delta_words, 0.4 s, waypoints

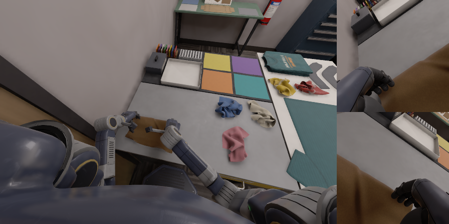R -2 645 269, -11 99 0, 20 2 98, 81, tips 15 -1 125, 21 95 126, 4 95 125, -13 95 122, -28 96 107. L -202 644 314, 10 99 -4, -20 -2 -98, 81, tips 15 1 124, 21 -95 126, 4 -95 125, -13 -95 121, -28 -96 107. Base. Head 12 58. Camera 1462, 0 85 53, 100 0 0

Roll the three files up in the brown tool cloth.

R right 5 away 40 tipaway 3 tipright 1t500500500i500500500m500500500r500500500l500500500 L right 10 away 40 tipaway 3 tipright 1 close 1t500500500i500500500m500500500r500499501l500500500 B499500500 E500500
